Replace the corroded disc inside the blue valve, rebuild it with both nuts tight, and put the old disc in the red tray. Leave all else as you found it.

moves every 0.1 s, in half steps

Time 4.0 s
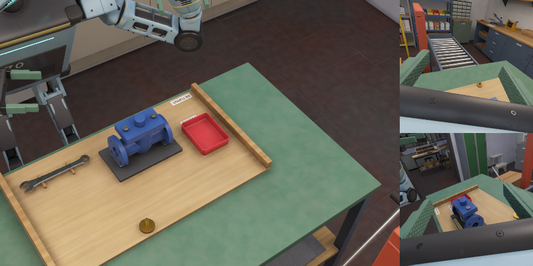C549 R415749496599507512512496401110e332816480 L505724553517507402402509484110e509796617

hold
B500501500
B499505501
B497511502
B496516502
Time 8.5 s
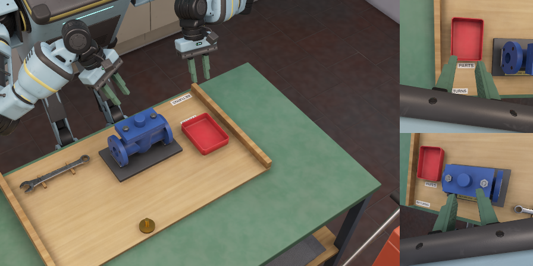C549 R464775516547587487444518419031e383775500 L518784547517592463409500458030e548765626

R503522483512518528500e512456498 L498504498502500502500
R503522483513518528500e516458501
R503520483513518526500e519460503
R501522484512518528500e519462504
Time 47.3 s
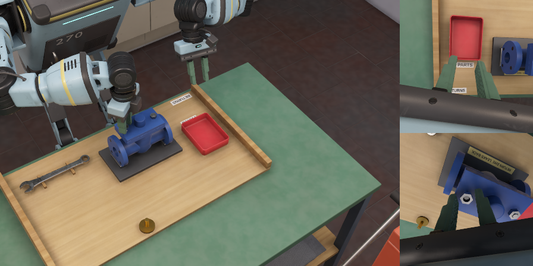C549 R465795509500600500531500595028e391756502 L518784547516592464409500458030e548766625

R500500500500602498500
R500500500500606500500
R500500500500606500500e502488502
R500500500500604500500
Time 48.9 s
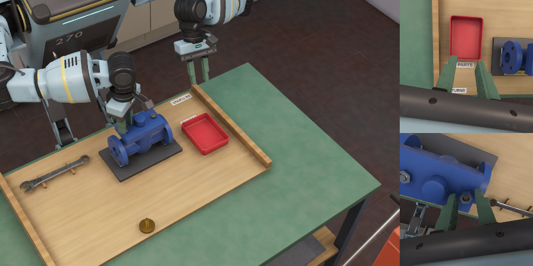C549 R465795509500600500453500412028e390751502 L518784547516592464409500458030e548766625

R500500500500604498500
R500500500500604498500
R500500500500606500500e500488502
R500500500500606500500
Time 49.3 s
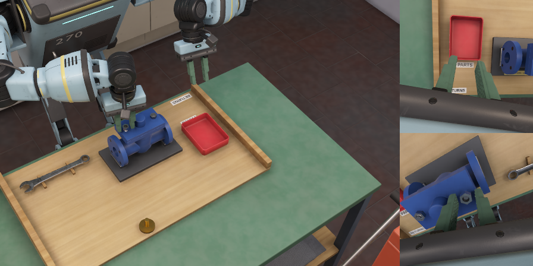C549 R465796509500600500407500463028e389750502 L518784547516592464409500458030e548766625

R500500500500604500500
R498502500500606500500
R500500500500606500500
R500498500500596498500
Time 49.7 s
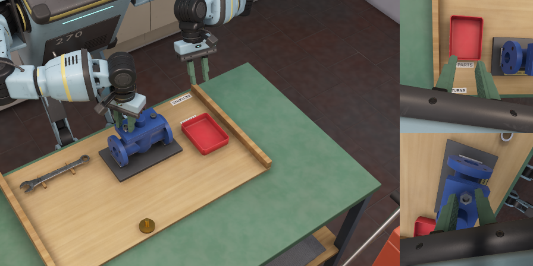C549 R465796509500600500413500549028e389748503 L518784547516592464409500458030e548765625

R500498500500560500500
R500500498500522500500e500492500
hold
R500500500
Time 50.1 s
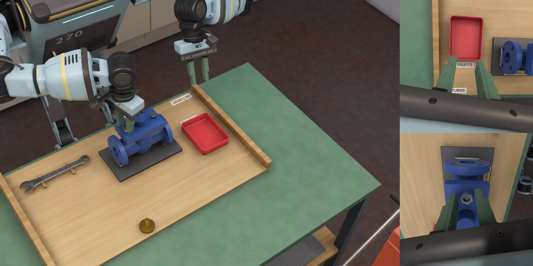C549 R465795509500600500424500564028e389747503 L518784547517592464409500458030e548765625

hold
hold
R500500500500500500473
hold
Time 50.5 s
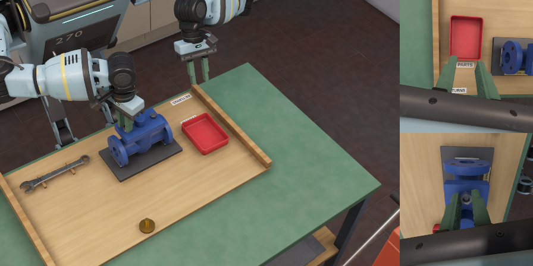C549 R465796509500600500423500564017e389747503 L518784547516592464409500458030e548765625

hold
hold
R500500500500476500500
R500500500500434500500
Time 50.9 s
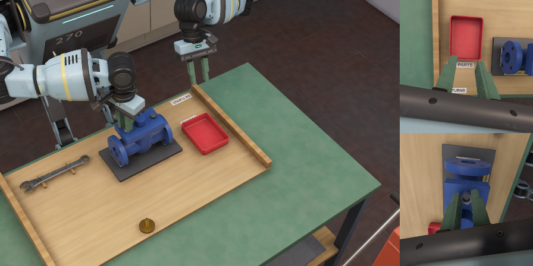C549 R465796509500600500419500558017e389747503 L518784547516592464409500458030e548765625

R500500500500408500500
R500500500500400502500
R500500500500400502500
R498500502500400500500
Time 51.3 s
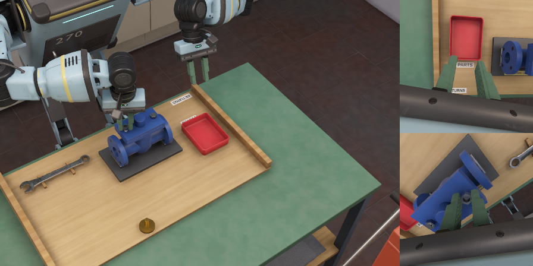C549 R466795509500600500402500480017e389749502 L518784547516592464409500458030e548765625

R498500500500400500500
R498500500500398502500
R498500500500398502500
R498500500500400502500e500500500
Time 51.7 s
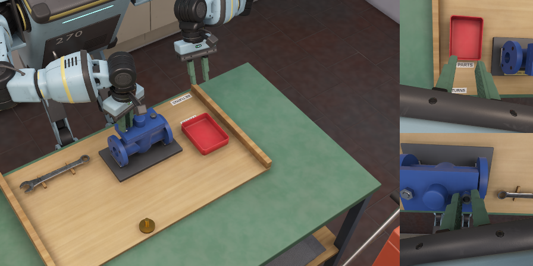C549 R466795509500600500444500417017e390751502 L518784547516592464409500458030e548765625

R498500500500412500500
R498500500500432500500
R498500500500454502500
R498500500500472502500
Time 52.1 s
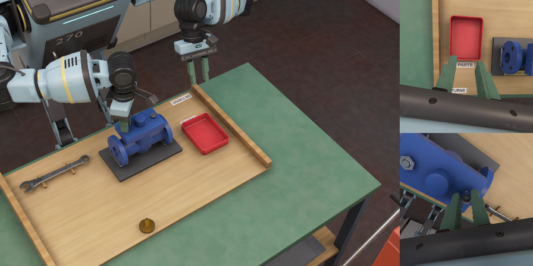C549 R466795509500600500487500401017e390752502 L518784547516592464409500458030e548765625

R498498500500484500500
hold
R498496500
hold
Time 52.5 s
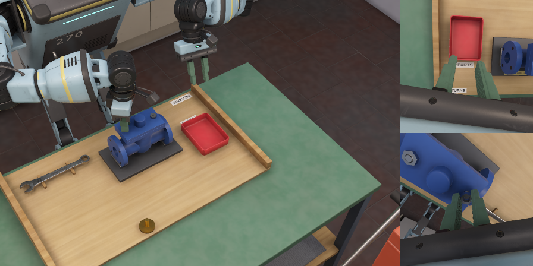C549 R466795509501600500492500400017e390752502 L518784547516592464409500458030e548765625

R498496500
hold
hold
hold
hold
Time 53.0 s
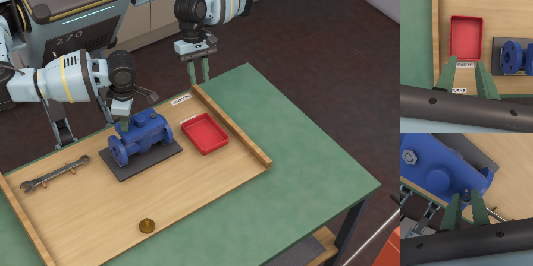C549 R465795509500600500492500400017e390751502 L518784547516592464409500458030e548766625

R495492495500504500500
R488484488500508500500
R477480478500512500500
R466480470500518500500
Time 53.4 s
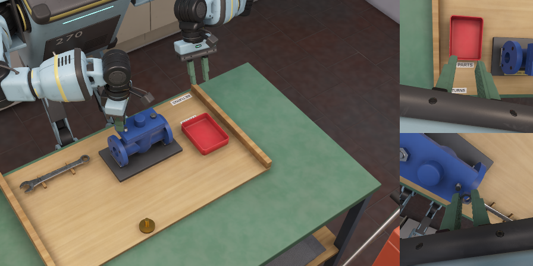C549 R462791505500600500484500401017e387750502 L518784547516592464409500458030e548766625

R458488461500526500500
R453500458500530500500
R453520458500534500500
R456538460500536500500
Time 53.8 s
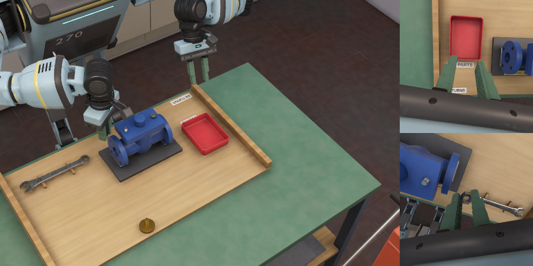C549 R451793496501600500461500408017e377751499 L518784547516592464409500458030e548766625

R463558464500536502500
R468572470500536502500
R470578471500536500500e462530495
R470578473500534498500
